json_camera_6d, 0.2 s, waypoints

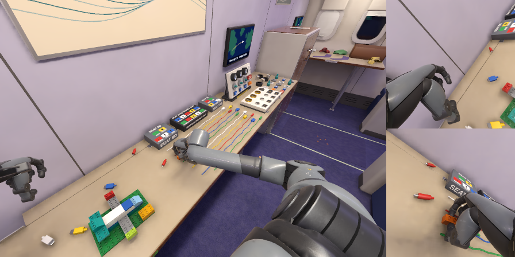R -62 142 801, -4 76 65, -63 -52 58, 3, tips 17 31 107, 25 58 108, 6 44 71, -13 40 63. L -448 165 452, 1 79 62, 48 54 -69, 25, tips 17 -18 108, 27 -75 109, 6 -44 75, -13 -40 67. Base. Head -38 38. Camera 1388, 0 -79 -61
{"right": {"position": [-0.062, 0.142, 0.801], "rotation": [-0.778, 0.383, -0.498, -0.627, -0.525, 0.576], "gripper": 0.003, "thumb": [0.017, 0.031, 0.107], "index": [0.025, 0.058, 0.108], "middle": [0.006, 0.044, 0.071], "ring": [-0.013, 0.040, 0.063]}, "left": {"position": [-0.448, 0.165, 0.452], "rotation": [0.879, -0.298, 0.372, 0.476, 0.541, -0.693], "gripper": 0.025, "thumb": [0.017, -0.018, 0.108], "index": [0.027, -0.075, 0.109], "middle": [0.006, -0.044, 0.075], "ring": [-0.013, -0.040, 0.067]}, "base": [0.000, 0.000, 0.000], "head": [-0.663, 0.662]}

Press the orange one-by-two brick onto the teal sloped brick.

{"right": {"position": [-0.062, 0.141, 0.799], "rotation": [-0.773, 0.387, -0.503, -0.633, -0.521, 0.572], "gripper": 0.000, "thumb": [0.020, 0.049, 0.099], "index": [0.024, 0.041, 0.098], "middle": [0.006, 0.044, 0.068], "ring": [-0.013, 0.040, 0.060]}, "left": {"position": [-0.448, 0.165, 0.452], "rotation": [0.879, -0.298, 0.372, 0.476, 0.541, -0.693], "gripper": 0.025, "thumb": [0.017, -0.018, 0.108], "index": [0.027, -0.075, 0.109], "middle": [0.006, -0.044, 0.075], "ring": [-0.013, -0.040, 0.067]}, "base": [0.000, 0.000, 0.000], "head": [-0.662, 0.662]}
